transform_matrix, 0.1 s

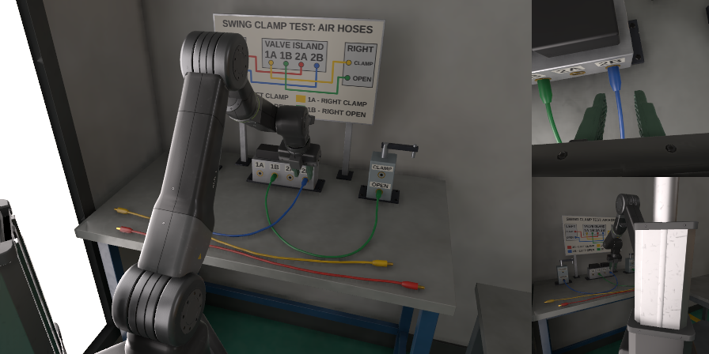R 607 367 941, 34 25 -91, 60 -80 0, 30. Base. Camera -45 -547 1562, 43 76 -49, 86 -50 -2
matrix: 0.727 0.597 0.339 0.607 0.542 -0.802 0.251 0.367 0.422 0.001 -0.907 0.941; gripper: 0.030
base: 0.000 0.000 0.000

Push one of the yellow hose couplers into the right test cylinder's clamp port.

matrix: 0.799 0.473 0.371 0.595 0.429 -0.881 0.198 0.336 0.420 0.001 -0.907 0.962
